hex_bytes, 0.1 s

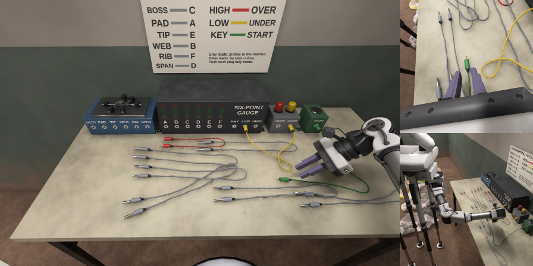R 330 512 360, -65 76 -1, -1 1 100, 22. Base. Head 20 44. Camera 1372, 0 69 72, 100 0 0

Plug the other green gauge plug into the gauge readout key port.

83680A8C77DF7FF826CCF800800800800800
